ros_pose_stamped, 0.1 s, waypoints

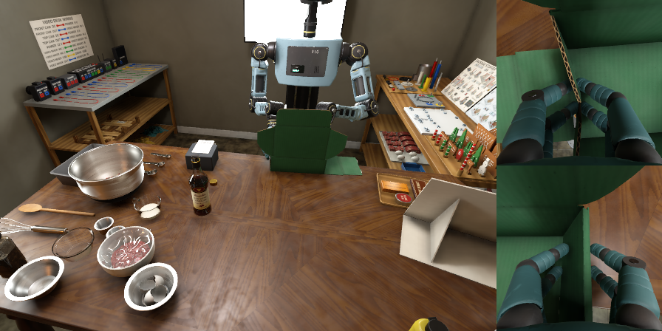R 526 -107 931, 64 6 -77, 9 -100 0, 27, tips 19 -21 131, 19 22 131, -19 21 131, -19 -33 131. L 492 102 917, 33 0 -94, -1 -100 0, 0, tips 20 2 129, 19 -11 129, -19 -6 128, -19 6 128. Base. Camera 1549 -12 1581, -81 -16 -56, -19 98 -1
right_pose: {position: {x: 0.5258, y: -0.1070, z: 0.9308}, orientation: {x: -0.939, y: -0.042, z: -0.341, w: 0.016}}
right_gripper: {position: 0.0267}
right_thumb: {thumb_x: 0.0188, thumb_y: -0.0210, thumb_z: 0.1312}
right_index: {index_x: 0.0186, index_y: 0.0219, index_z: 0.1307}
right_middle: {middle_x: -0.0186, middle_y: 0.0208, middle_z: 0.1310}
right_ring: {ring_x: -0.0186, ring_y: -0.0333, ring_z: 0.1315}
left_pose: {position: {x: 0.4917, y: 0.1018, z: 0.9168}, orientation: {x: 0.985, y: -0.003, z: 0.170, w: 0.001}}
left_gripper: {position: 0.0000}
left_thumb: {thumb_x: 0.0196, thumb_y: 0.0018, thumb_z: 0.1290}
left_index: {index_x: 0.0186, index_y: -0.0105, index_z: 0.1294}
left_middle: {middle_x: -0.0186, middle_y: -0.0064, middle_z: 0.1279}
left_ring: {ring_x: -0.0186, ring_y: 0.0062, ring_z: 0.1279}
base: {forward: 0.0000, left: 0.0000, turn_left: 0.000}

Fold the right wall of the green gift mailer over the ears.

right_pose: {position: {x: 0.5266, y: -0.1103, z: 0.9301}, orientation: {x: -0.939, y: -0.034, z: -0.341, w: 0.013}}
right_gripper: {position: 0.0226}
right_thumb: {thumb_x: 0.0188, thumb_y: -0.0197, thumb_z: 0.1305}
right_index: {index_x: 0.0186, index_y: 0.0186, index_z: 0.1302}
right_middle: {middle_x: -0.0186, middle_y: 0.0179, middle_z: 0.1305}
right_ring: {ring_x: -0.0186, ring_y: -0.0292, ring_z: 0.1310}
left_pose: {position: {x: 0.4926, y: 0.1016, z: 0.9145}, orientation: {x: 0.986, y: -0.005, z: 0.166, w: 0.002}}
left_thumb: {thumb_x: 0.0180, thumb_y: -0.0222, thumb_z: 0.1120}
left_index: {index_x: 0.0186, index_y: 0.0268, index_z: 0.1028}
left_middle: {middle_x: -0.0186, middle_y: 0.0226, middle_z: 0.1079}
left_ring: {ring_x: -0.0186, ring_y: -0.0229, ring_z: 0.1077}
base: {forward: 0.0003, left: 0.0000, turn_left: 0.000}
